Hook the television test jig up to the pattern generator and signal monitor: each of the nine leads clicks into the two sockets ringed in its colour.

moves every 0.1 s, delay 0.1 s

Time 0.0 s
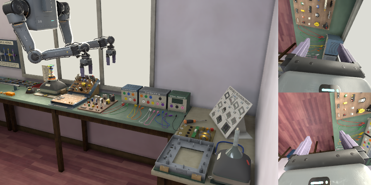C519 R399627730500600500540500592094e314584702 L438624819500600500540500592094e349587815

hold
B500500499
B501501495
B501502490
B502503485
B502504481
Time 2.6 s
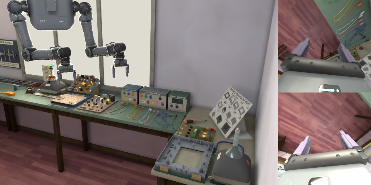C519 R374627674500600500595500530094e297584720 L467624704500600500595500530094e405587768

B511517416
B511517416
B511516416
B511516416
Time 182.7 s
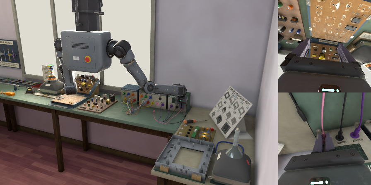C519 R596709758515592536408499540013e518638692 L342677813515592535408500539094e369652722

R508493516
R507494513
R504497506502500498500
R501500499500500499500
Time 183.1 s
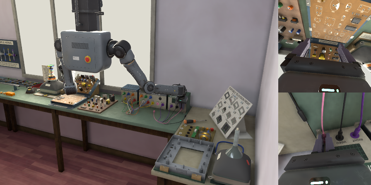C519 R596709758515592536408499540013e518638692 L342677813515592535408500539094e369652722

R500501498500500500500
hold
hold
R500501499499500500510
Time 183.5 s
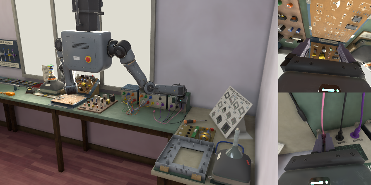C519 R596709758516592536408500540013e518639691 L343676814515592536408500539094e369652722

R500501499499500500508
hold
hold
hold
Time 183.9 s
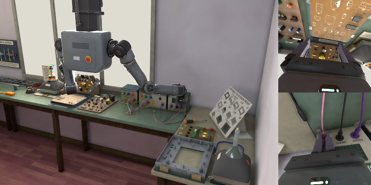C519 R596709758516592536408500540015e518639691 L343676814515592536408500539094e369652722

R500500499
R499498500
R498489498e494503501
R497481495e491505501
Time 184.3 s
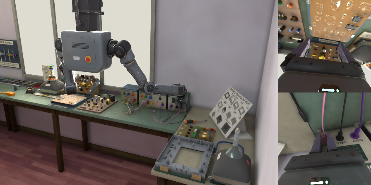C519 R596708757515592535408500540021e518639691 L343676814515592536408500539094e369652722

R491478495
R483480496
R469487499500499500500
R457495502500498500500
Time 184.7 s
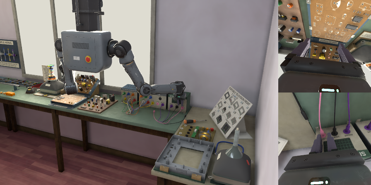C519 R590699755516592535408501540021e511642691 L343676814515592536408500539094e369652722

R451500503500498501500
R450501504500498501500
R450501504
R449501504500498500500
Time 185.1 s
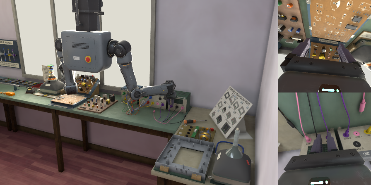C519 R569698756515592536407500537021e495649690 L343676814515592536408500539094e369652722

R449501504
R451500504501498500500
R455500504
R460501503500499500500
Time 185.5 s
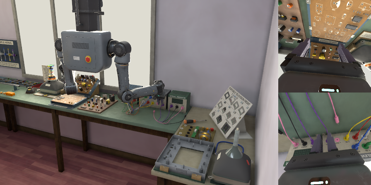C519 R547698757514592537406500535021e477652683 L343676814515592536408500539094e369652722

R470501502
R481500502500499501500
R491500502
hold
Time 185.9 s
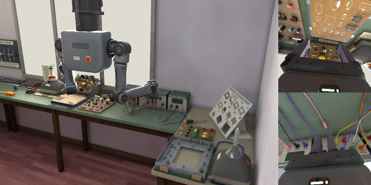C519 R535698758513592537406500534021e470652676 L343676814515592536408500539094e369652722

hold
hold
R501502502500496500500
R502504504500492500500
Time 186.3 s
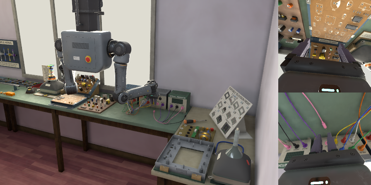C519 R535699758513592537406500533021e470652676 L343676814515592536408500539094e369652722

R502506505500490500500
R502509506500489500500
R502518505500490500500
R502526504500492500500
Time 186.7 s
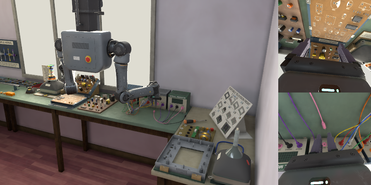C519 R536702761507592539402500518021e473652680 L343676814515592536408500539094e369652722

R501530501500495500500
R500529500
R500524500
R500517500
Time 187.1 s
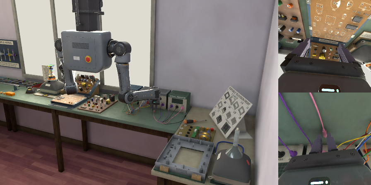C519 R536715761504592539401500512021e480652675 L343676814515592536408500539094e369652722

R500508500
hold
hold
R500500500500500500479
hold
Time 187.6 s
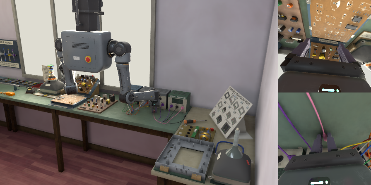C519 R536718761504592539401500512021e481652674 L343676814515592536408500539094e369652722

hold
hold
hold
hold
R500488501
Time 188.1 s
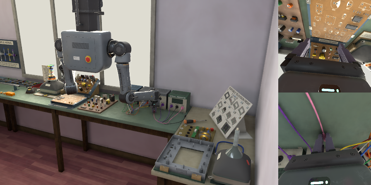C519 R536718761504592539401500512013e481652674 L343676814515592536408500539094e369652722

R500477501
R500473502
R501474504500501500500
R502483505500504500500
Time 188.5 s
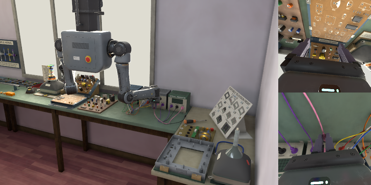C519 R536709762505592539401500512013e479652676 L343676814515592536408500539094e369652722

R502494505500506500500
R502499507500508500500
R503501508500510500500
R504503512500512500500
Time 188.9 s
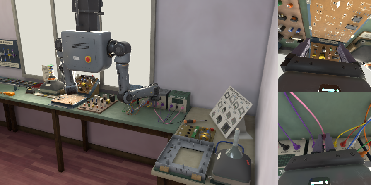C519 R537706765509592538403500523013e478652678 L343676814515592536408500539094e369652722

R505506514500513500500
R506506516500510499500
R507505517500506499500
R507503516
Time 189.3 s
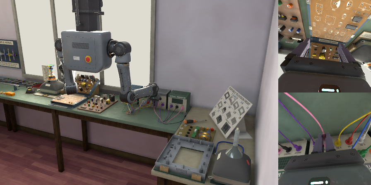C519 R539708771515592536408500538013e482652677 L343676814515592536408500539094e369652722

R506501513500501500500
R504500511
R504500509
R504499508501500500500
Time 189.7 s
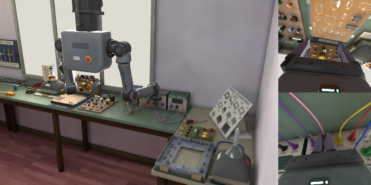C519 R541709777516592535408500540013e486651682 L343676814515592536408500539094e369652722

R503499506
R502499504
hold
hold
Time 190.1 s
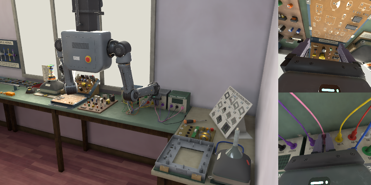C519 R542709779515592536408500540013e487651684 L343676814515592536408500539094e369652722

hold
R503498505501500499500
R505497509502500499500
R506495511
R507494513503500499500
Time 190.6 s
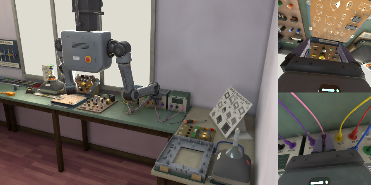C519 R543709780515592536408500540013e488651685 L343677814515592536408500539094e369652722

R507493514504500498500
R507493514
R508492516
R509492517
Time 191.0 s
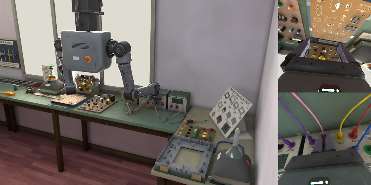C519 R543709781515592536408500540013e489650686 L342677813515592535408500539094e369652722

R508492516
R507493514
R504496506502500499500
R501499499500500499500
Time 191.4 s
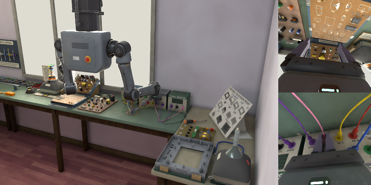C519 R543709781515592536408500540013e489650687 L342677813515592535408500539094e369652722

R500500498
R500500498500500500500
hold
hold
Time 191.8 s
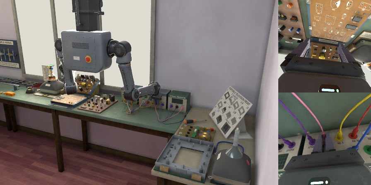C519 R543709781515592536408500540013e489651686 L343676814515592536408500539094e369652722

R500500498500500500510
R500500498500500500508
hold
hold
hold
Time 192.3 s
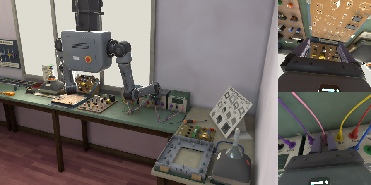C519 R543709780515592536408500540023e489651685 L343676814515592536408500539094e369652722

hold
R499499500
R498490497
R498481494
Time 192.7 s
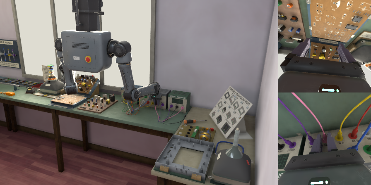C519 R543708780515592536408500540021e488651685 L343676814515592536408500539094e369652722

R503477491
R510479486
R523487479
R533495473
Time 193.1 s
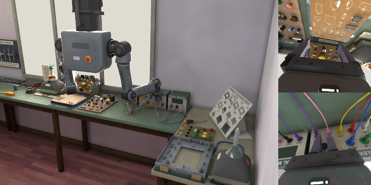C519 R546699775515592536408500540021e484651686 L343676814515592536408500539094e369652722

R539499470
R540500470
R541500470
R541500469
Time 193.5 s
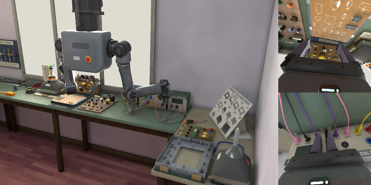C519 R563698762515592536408500540021e486651690 L343676814515592536408500539094e369652722

R541500469
R541500469
R541500470
R540501470
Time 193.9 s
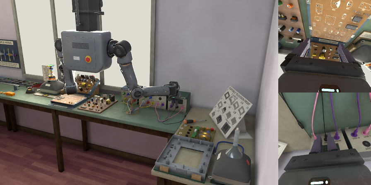C519 R582699749515592536408500540021e497648692 L343676814515592536408500539094e369652722

R536506472
R531510476
R522510483
R514508489
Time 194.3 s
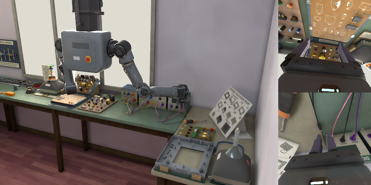C519 R597702737515592536408500540021e510643688 L343676814516592536408500539094e369652722

R506505495
R502502498
hold
hold
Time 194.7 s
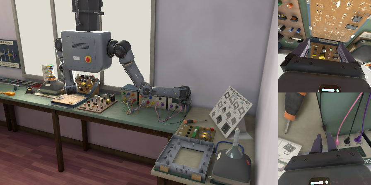C519 R600703735515592536408500540021e514642686 L343676814515592536408500539094e369652722

hold
hold
R499500501
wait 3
R502509505501497500500
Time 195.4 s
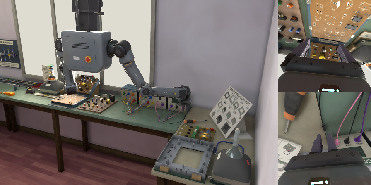C519 R600703736515592536408500540021e513642686 L343676814515592536408500539094e369652722

R504520510501495500500
R504525507
R502527502
R499523499
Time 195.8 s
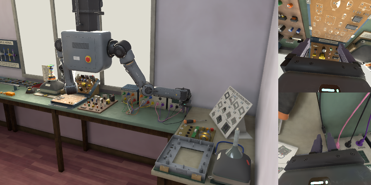C519 R601711739513592537406499535021e517640686 L343676814515592536408500539094e369652722

R499516499
R500508500
hold
hold
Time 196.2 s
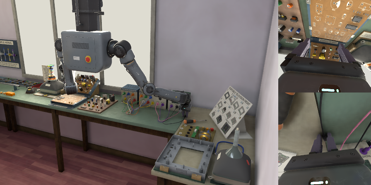C519 R601718738514592537407500536021e518639685 L343676814515592536408500539094e369652722

R500500500499499500479
hold
R501499500500500500500
hold
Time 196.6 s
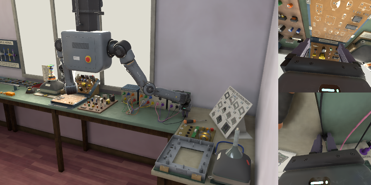C519 R601718738513592536406500535021e519639685 L343676814515592536408500539094e369652722

hold
hold
hold
hold
R499488499
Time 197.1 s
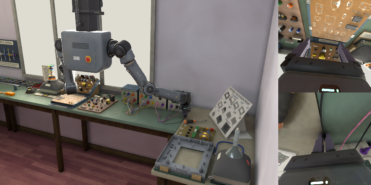C519 R601718738513592537406500535012e519639685 L343676814515592536408500539094e369652722

R498476499
R494470502e487508505
R486470506e482510510
R472477515500501500500
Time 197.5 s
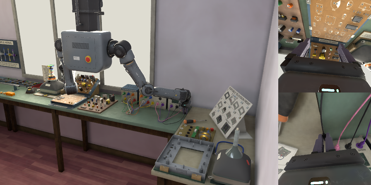C519 R600709738514592536406500535012e515641686 L343677814515592536408500539094e368652722

R461485522
R454491526500501500500
R453493527
R453494527500501501500
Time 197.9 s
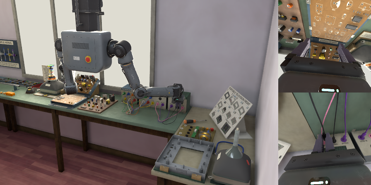C519 R584701747515592536407501536012e501647690 L343676814515592536408500539094e368652722

R453493527500501501500
R453493527501501500500
R454494526501501500500
R457494525500501500500
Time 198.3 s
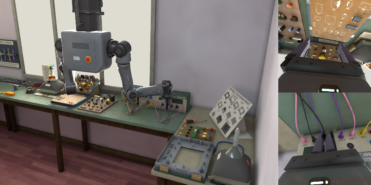C519 R563698758515592536408500538012e485651690 L343676814515592536408500539094e368652722

R462494524500501500500
R473496522
R486498520
R498498516
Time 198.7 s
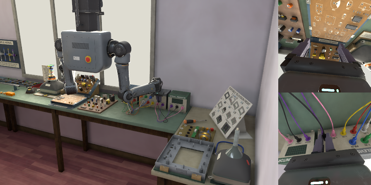C519 R546696768516592536408500540012e478652686 L343676814515592536408500539094e368652722

R504499514
R505500512
R505500510
R504499508
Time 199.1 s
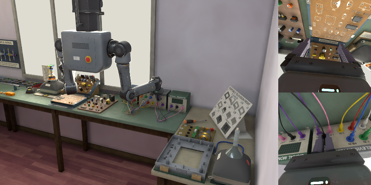C519 R546695775516592536408500539012e482651688 L343676814515592536408500539094e368652722

R503499506
R502499504501500500500
R501499502
hold
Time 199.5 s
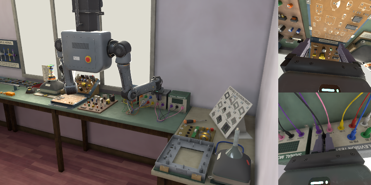C519 R548695777515592536408500539012e484651690 L343676814515592536408500539094e368652722

hold
R502498504
R504497508501500499500
R505496511502500499500
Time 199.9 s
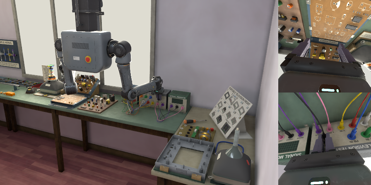C519 R548695778515592536408500539012e484651690 L343676814515592536408500539094e368652722

R506495512503500499500
R506494513504500498500
R507493515
R508493517
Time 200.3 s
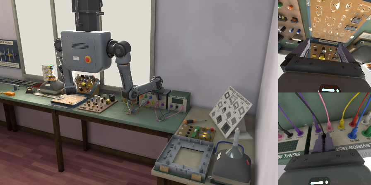C519 R548695779516592536408500540012e486651691 L342677813515592535408500539094e368652722

R508492518505500498500
R508493517
R507494515504500498500
R504497508502500499500
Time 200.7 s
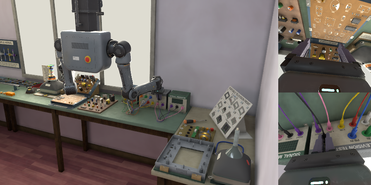C519 R548695779516592536408500540012e486650692 L342677813515592535408500539094e368652722

R501500500501500500500
R500501499500500500500
hold
hold
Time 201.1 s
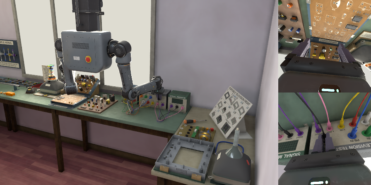C519 R548695779516592535408500540012e485651691 L343676814515592536408500539094e368652722

hold
R499501500500500500510
R500501499500500500509
hold
hold
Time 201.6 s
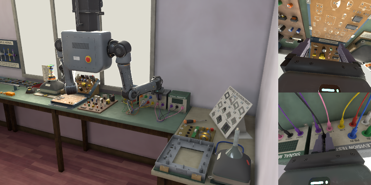C519 R548695779516592536408500540012e485651690 L343676814515592536408500539094e368652722

hold
R500499500
R499497500500500500519
R497489497
